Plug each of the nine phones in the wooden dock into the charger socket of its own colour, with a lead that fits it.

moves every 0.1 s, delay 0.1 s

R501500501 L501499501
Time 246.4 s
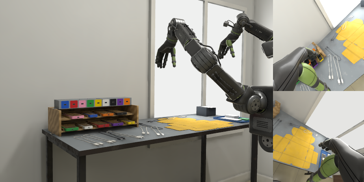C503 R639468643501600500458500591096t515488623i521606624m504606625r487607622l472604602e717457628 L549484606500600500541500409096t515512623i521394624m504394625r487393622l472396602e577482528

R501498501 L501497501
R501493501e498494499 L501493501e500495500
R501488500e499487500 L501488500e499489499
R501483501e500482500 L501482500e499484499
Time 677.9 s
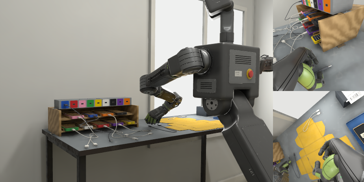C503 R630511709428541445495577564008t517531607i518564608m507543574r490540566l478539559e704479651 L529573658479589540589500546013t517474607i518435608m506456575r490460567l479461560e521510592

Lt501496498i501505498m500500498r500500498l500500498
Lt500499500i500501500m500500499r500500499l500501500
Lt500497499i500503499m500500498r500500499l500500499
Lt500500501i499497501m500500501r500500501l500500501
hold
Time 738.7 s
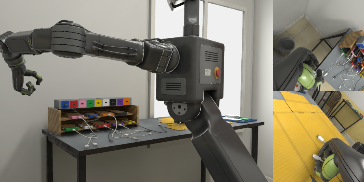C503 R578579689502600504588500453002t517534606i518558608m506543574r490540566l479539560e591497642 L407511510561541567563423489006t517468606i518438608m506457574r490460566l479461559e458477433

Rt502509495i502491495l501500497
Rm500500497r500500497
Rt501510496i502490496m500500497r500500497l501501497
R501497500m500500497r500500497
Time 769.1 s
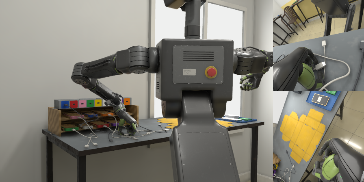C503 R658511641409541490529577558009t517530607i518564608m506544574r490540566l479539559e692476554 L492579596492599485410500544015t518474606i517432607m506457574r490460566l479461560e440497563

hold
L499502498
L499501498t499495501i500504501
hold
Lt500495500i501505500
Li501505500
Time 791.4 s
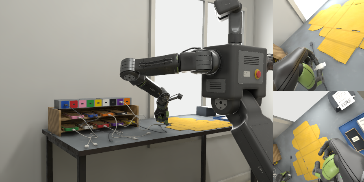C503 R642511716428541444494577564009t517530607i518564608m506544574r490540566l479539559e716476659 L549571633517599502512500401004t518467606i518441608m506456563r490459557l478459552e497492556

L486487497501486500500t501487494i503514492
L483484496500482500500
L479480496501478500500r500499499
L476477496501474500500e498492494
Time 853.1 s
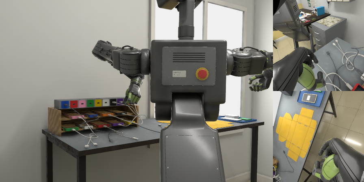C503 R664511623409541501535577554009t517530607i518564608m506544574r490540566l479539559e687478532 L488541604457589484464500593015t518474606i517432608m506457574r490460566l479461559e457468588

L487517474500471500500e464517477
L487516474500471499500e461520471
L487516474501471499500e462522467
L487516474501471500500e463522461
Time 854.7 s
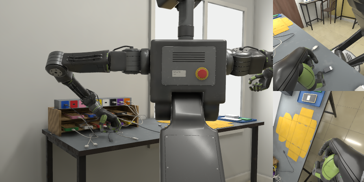C503 R664511623409541501535577554009t517530607i518564608m506544574r490540566l479539559e687478533 L474570571513589456404500472015t518474606i517432608m506457574r490460566l479461559e421488532

L499501499
hold
L500499499500500500500
L500499499501500500500
L500502498506500502500
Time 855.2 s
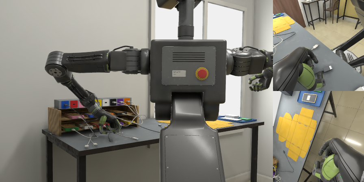C503 R664511623409541501535577554009t517530607i518564608m506544574r490540566l479539559e687478533 L474571570514589457405500470015t518474606i517432608m506457574r490460566l479461559e420488530

L500505497510500503500
L501506495513500504500
L500506495514499504500
L500508496513499504500e499497484
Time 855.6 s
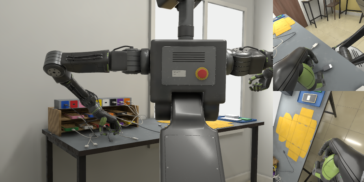C503 R664511623409541501535577554009t517530607i518564608m506544574r490540566l479539559e687478533 L474573570510594469405500470015t518474606i517432608m506457574r490460566l479461559e420488524

L500510497510500503500
L500509498506500501500
L500508499
L500508499
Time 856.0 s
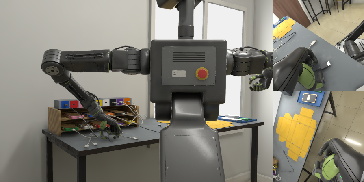C503 R664511623409541501535577554009t517530607i518564608m506544574r490540566l479539559e687478533 L474578569506598484405500469015t518474606i517432608m506457574r490460566l479461559e420487519

L500507500
Lt499500500
hold
hold
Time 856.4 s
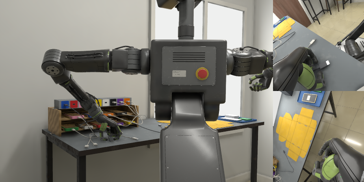C503 R664511622409541501535577554009t517530607i518564608m506544574r490540566l479539559e687478533 L474579569506599484405500469015t518475606i518432607m506457574r490460566l479461559e420487521

L499502499i499500501
L499501499t499495501i500504501
hold
Li501505500
Lt500497500i501505500
Li500505500
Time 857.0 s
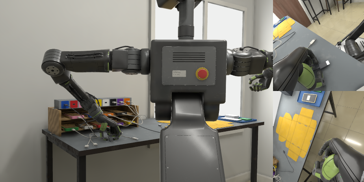C503 R664511623409541501535577554009t517530607i518564608m506544574r490540566l479539559e687478533 L474579569506599484405500469010t517472606i518436608m506457574r490460566l479461559e420487520

Lt500497500i500505500
Lt500496500i500505500
Lt500496500i501505500
Lt500496500i501505500
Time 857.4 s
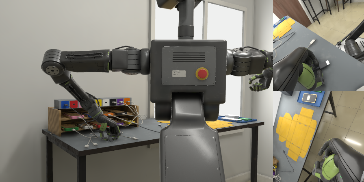C503 R664511623409541501535577554009t517530607i518564608m506544574r490540566l479539559e687478533 L474579569506599484405500469006t518469606i518441608m506457574r490460566l479461559e420487520

Lt500496500i501505500
Lt500496500i500504500
Lt500501500i500504500
Li500504500
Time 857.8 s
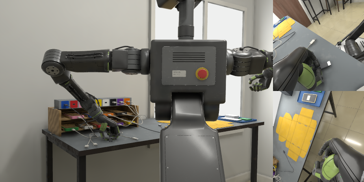C503 R664511623409541501535577554009t517530607i518564608m506544574r490540566l479539559e687478533 L474579569506599484405500469000t518465606i519447607m506457574r490460566l479461559e420487520

Li501504500
Li501504499
Lt500497499m500500499r500500499
Lt501492497i501506496m500500497r500500497l500500498
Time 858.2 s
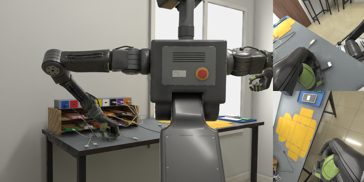C503 R664511623409541501535577554009t517530607i518564608m506544574r490540566l479539559e687478533 L474579569506599484405501469000t518467605i520451607m507457574r490460566l479461559e420487520

Lt501488496i502509494l501500497
L499500500t501489496m500500497r500500497
L499497500i502510494m500500497r500500497l501499497
L499493500i502510493m500500497r500500497
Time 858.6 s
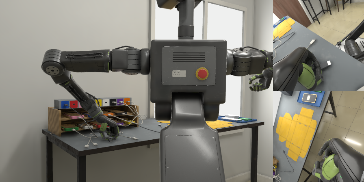C503 R664511623409541501535577554009t517530607i518564608m506544574r490540566l479539559e687478533 L474579569506599484405500469000t518463605i520451607m507457571r490460563l479461557e420487520

L500489500i502509493m500500497r500500497l500500498
L500487499t500494498i501506496m500500497r500499497l500500498
L500485499t500495498i501505496m500500497l500499498
L500485500m500500497r500499497l500499498
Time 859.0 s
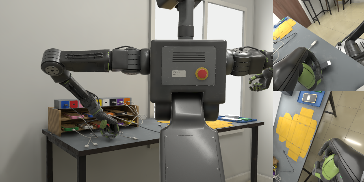C503 R664511623409541501535577554009t517530607i518564608m506544574r490540566l479539559e687478533 L474575569506599484405500469000t518463605i520451608m507456567r490460560l479460554e420486517

L500490500m500500497l500499498
Li500506496m500499498r500499498
Ll500499499
Lm500499499r500499499
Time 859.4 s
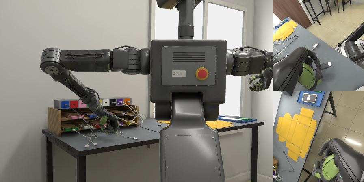C503 R664511623409541501535577554009t517530607i518564608m506544574r490540566l479539559e687478533 L474571569506598484405500469000t518463605i520451608m507456563r490458557l478459551e421486515

Lt500495498r500498499
hold
hold
L500500501
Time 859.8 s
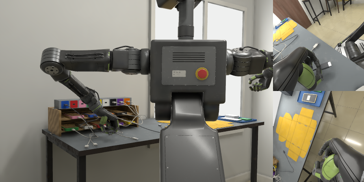C503 R664511623409541501535577554009t517530607i518564608m506544574r490540566l479539559e687478533 L474571569506598484405501469000t518463606i520451608m507455563r490457556l478458551e421486515

hold
L500499500
L500499499
hold
hold
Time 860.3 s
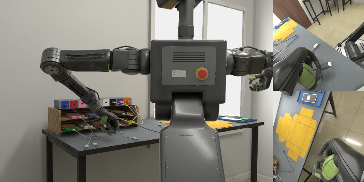C503 R664511623409541501535577554009t517530607i518564608m506544574r490540566l479539559e687478533 L474571569506598484405501469000t518463606i520451608m507455563r490457556l478458551e421486515

L500489503500501501500t500492497i501508494m500500501r499501501
L500478507t501490495i502511492
L500473510500503500500
L501474512499507499500m500500499r500499499
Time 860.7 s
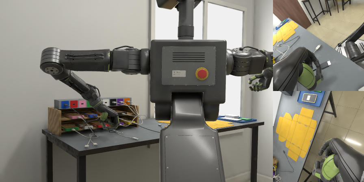C503 R664511623409541501535577554009t517530607i518564608m506544574r490540566l479539559e687478533 L474565571505599484405500470000t518462605i520451608m507455563r490458556l478458551e421486514

L501479514499517499500t501490495
L501484515499526499500
L501488517499529500500t501489494i503512491
L502490517498530500500t501490495i503511492
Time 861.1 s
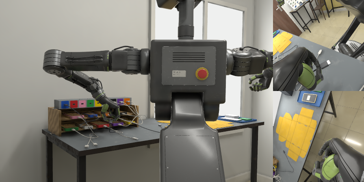C503 R664511623409541501535577554009t517530607i518564608m506544574r490540566l479539559e687478533 L474556578500598482400500505000t518462605i519451608m507455562r490457556l478458551e420486529

L502491517498530500500
L502492516499530501500
L502491515499530501500
L501491516498530501500
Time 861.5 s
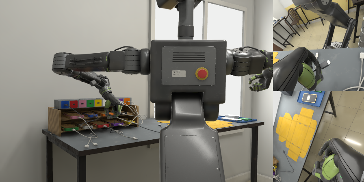C503 R664511623409541501535577554009t517530607i518564608m506544574r490540566l479539559e687478533 L475553586490598482413500550000t518462605i519451608m507455562r490457556l478458551e424487549

L501491516498531501500
L502492516499531500500e518496538
L502491515499530500500e519493535
L501491515499530501500e519494532
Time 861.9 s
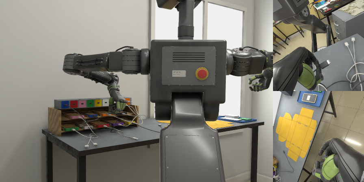C503 R664511623409541501535577554009t517530607i518564608m506544574r490540566l479539559e687478533 L475550592483598486441501581000t518462605i519451608m507455562r490457556l478458551e430486562

L501491515499530501500e519497528
L501491515499530501500e519494525
L501492514499530502500e521483524
L501492515500530502500e522473522
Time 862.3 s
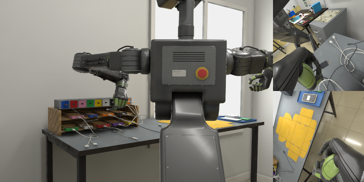C503 R664511623409541501535577554009t517530607i518564608m506544574r490540566l479539559e687477532 L476546600477597494483502599000t518462605i519451608m507455562r490457556l478458551e438484574

L501491515500530501500e521475518
L501490514500530501500e519476514
L500491514500530501500e516482511
L500491515500530501500
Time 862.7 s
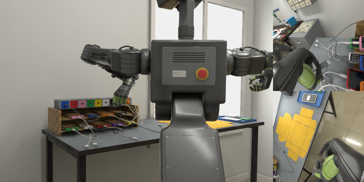C503 R664511623409541501535577554009t517530607i518564608m506544574r490540566l479539559e687477532 L477542608475597507535502594000t518462605i519451608m507455562r490457556l478458551e449471583

L499492515500530502500
L498492516500529502500
L492495520500523501500
L487499525500516500500
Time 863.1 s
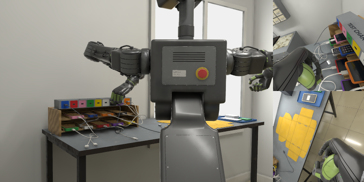C503 R664511623409541501535577554009t517530607i518564608m506544574r490540566l479539559e687477532 L475539616478596517570504571000t518462605i519451608m507455562r490457556l478458551e451469584

L485502524500508500500
L485504521t501488493i503513490
L487504517t501488494i503512491
L489503513t501490495i503511492
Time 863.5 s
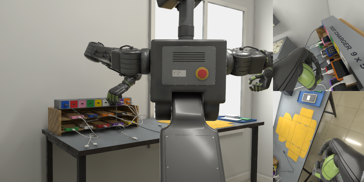C503 R664511623409541501535577554009t517530607i518564608m506544574r490540566l479539559e687477532 L470541626479596518575504566000t518462605i519451608m507455562r490457556l478458551e452469585

L494501506
hold
L499499499
hold
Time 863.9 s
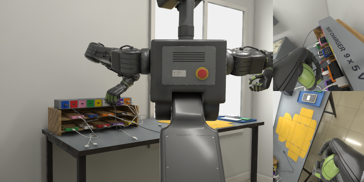C503 R664511623409541501535577554009t517530607i518564608m506544574r490540566l479539559e687477532 L468541628479596518575504566000t518462605i519451608m507455562r490457556l478458551e452470585

hold
hold
hold
L498499498
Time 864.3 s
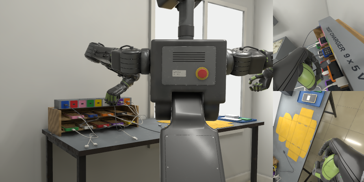C503 R664511623409541501535577554009t517530607i518564608m506544574r490540566l479539559e687477532 L468541628479596519575504566000t518462605i519451608m507455562r490457556l478458551e452470585

hold
hold
hold
L498499502501505498500
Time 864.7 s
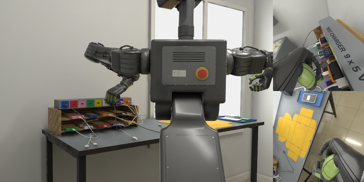C503 R664511623409541501535577554009t517530607i518564608m506544574r490540566l479539559e687477532 L468541628479596519575504566000t518462605i519451608m507455562r490457556l478458551e452470585

L497499504501509496500
L496500504502509496500
L496500504502508497500
L496499504501506498500
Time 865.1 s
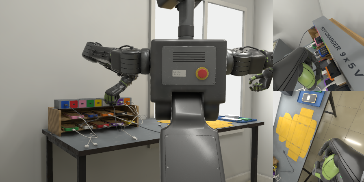C503 R664511623409541501535577554009t517530607i518564608m506544574r490540566l479539559e687477532 L467541630486596523582499557000t518462605i519451608m507455562r490457556l478458551e449470583

L496499503
L497499502
hold
hold
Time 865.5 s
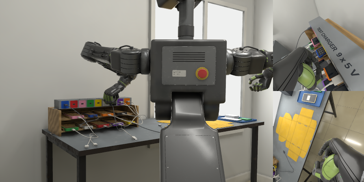C503 R664511623409541501535577554009t517530607i518564608m506544574r490540566l479539559e687477532 L466541632488596524584497554000t518462605i519451608m507455562r490457556l478458551e448470582

hold
L499499499504500495500
L499499499507501490500
L498500498508501487500
L497500497509502486500
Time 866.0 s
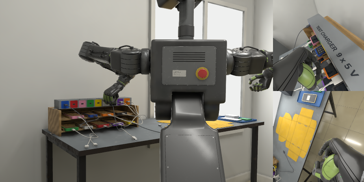C503 R664511623409541501535577554009t517530607i518564608m506544574r490540566l479539559e687477532 L466541632495596529584488553000t518462605i519451608m507455562r490457556l478458551e444470578

L497499498510502485500
L498499499510502485500
L499500499510501485500
L499501498510501485500
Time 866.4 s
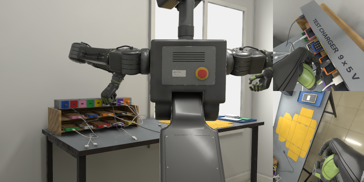C503 R664511623409541501535577554009t517530607i518564608m506544574r490540566l479539559e687477532 L467541632519588544579460546000t518462605i519451608m507455562r490457556l478458551e432474564

L499500498510502486500
L499500499510502486500
L499501499510501485500
L499501498510501485500
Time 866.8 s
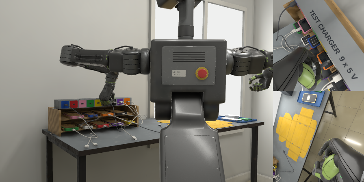C503 R664511623409541501535577554009t517530607i518564608m506544574r490540566l479539559e687477532 L467541633536576555570440538000t518462605i519451608m507455562r490457556l478458551e427477555

L499501498510502485500
L499501499510502485500
L499501499509501487500
L500500499508501489500
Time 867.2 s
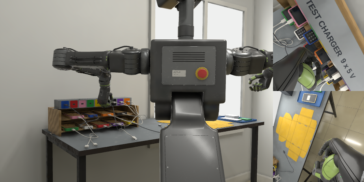C503 R664511623409541501535577554009t517530607i518564608m506544574r490540566l479539559e687477532 L468541633552556564554420526000t518462606i519451608m507455562r490457556l478458551e423482543

L500500499507501491500
L500500499505501493500
L500500499502501496500
hold
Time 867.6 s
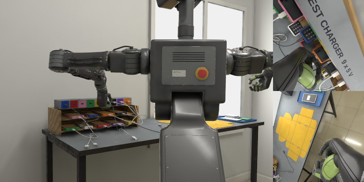C503 R664511623409541501535577554009t517530607i518564608m506544574r490540566l479539559e687477533 L468541633560542568543411516000t518462606i519451608m507455562r490457556l478458551e421485537

hold
hold
hold
hold
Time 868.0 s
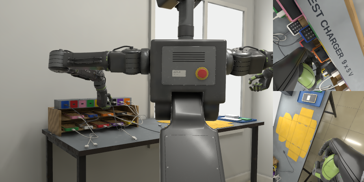C503 R664511623409541501535577554009t517530607i518564608m506544574r490540566l479539559e687477533 L468541633561541568542411516000t518462606i519451608m507455562r490457556l478458551e421485536

L500498499
hold
hold
hold
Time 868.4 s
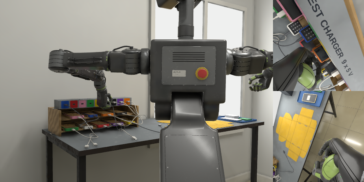C503 R664511623409541501535577554009t517530607i518564608m506544574r490540566l479539559e687477533 L468541633561541568542411516000t518462606i519451608m507455562r490457556l478458551e421485536

L500498499497500505500
L500497499493499509500
L500496500491499512500
L499496500489499514500
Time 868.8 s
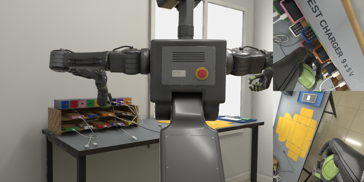C503 R664511623409541501535577554009t517530607i518564608m506544574r490540566l479539559e687477532 L468540633557548566548415521000t518462606i519451608m507455562r490457556l478458551e422484539

L499496500489499515500e509487528
L500496500489499515500t501489494i503512491e510484528
L500496499489499515500t501489495i503511492
L500497499488499514500t501490495
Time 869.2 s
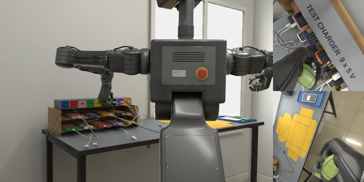C503 R664511623409541501535577554009t517530607i518564608m506544574r490540566l479539559e687478532 L467540633544570557564432535000t518462605i519451608m507455562r490457556l478458551e425478551

L500497500488499514500
L500497500489499514500
L500497500489500515500
L500497500489500515500
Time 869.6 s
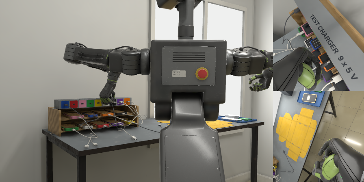C503 R664511623409541501535577554009t517530607i518564608m506544574r490540566l479539559e687478532 L467540632526586543576454546000t518462606i519451608m507455562r490457556l478458551e432473564

L500498500489499514500
L501498499489499514500
L501498499489499515500
L500499500489499515500
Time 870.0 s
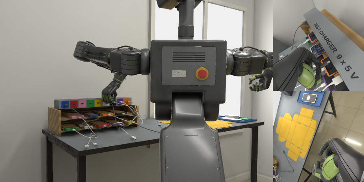C503 R664511623409541501535577554009t517530607i518564608m506544574r490540566l479539559e687478532 L466539632502597525584485552000t518462606i519451608m507455562r490457556l478458551e444469578

L500499500488499514500e528496524
L500499500488499514500
L500498500489499514500
L500499500489499514500
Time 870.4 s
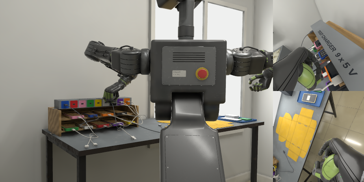C503 R664511623409541501535577554009t517530607i518564608m506544574r490540566l479539559e687478532 L466539632483598509584510554000t518462606i519451608m507455562r490457556l478458551e453468586

L500500500489500515500e530505519
L500501499489500515500e535499518
L500500500489499514500e540496517
L500499500489499514500e543498516
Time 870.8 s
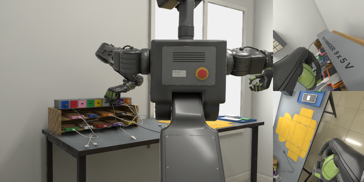C503 R664511623409541501535577554009t517530607i518564608m506544574r490540566l479539559e687478532 L465540631459591490577540550000t518462606i519451608m507455562r490457556l478458551e471469596

L499499500491500512500e537502513
L499500499495500507500
hold
hold
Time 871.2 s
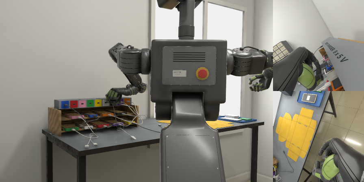C503 R664511623409541501535577554009t517530607i518564608m506544574r490540566l479539559e687478532 L465539631446582480570556545000t518462606i519451608m507455562r490457556l478458551e481469599

L498499499
hold
hold
hold
